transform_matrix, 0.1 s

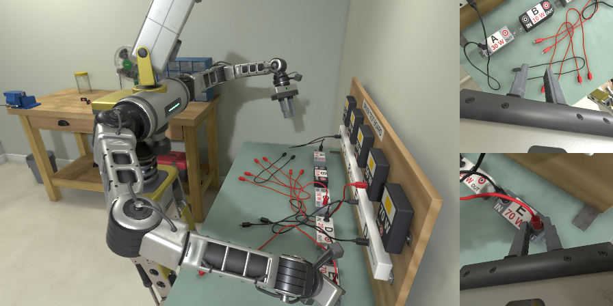R 594 -295 903, 47 56 -69, 77 -64 0, 24. L 453 390 1083, 31 -31 -90, -72 -70 0, 27. Base. Camera 491 -785 1474, -22 87 -44, 97 24 -3
right matrix: 0.439 0.766 0.470 0.594 0.527 -0.643 0.556 -0.295 0.728 0.003 -0.686 0.903; gripper: 0.024
left matrix: 0.626 -0.718 0.305 0.453 -0.646 -0.696 -0.313 0.390 0.437 -0.002 -0.900 1.083; gripper: 0.027
base: 0.000 0.000 0.000

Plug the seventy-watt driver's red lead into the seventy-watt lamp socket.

right matrix: 0.448 0.768 0.458 0.574 0.540 -0.640 0.547 -0.313 0.713 0.002 -0.701 0.932
left matrix: 0.626 -0.718 0.306 0.452 -0.646 -0.696 -0.312 0.390 0.437 -0.002 -0.899 1.083
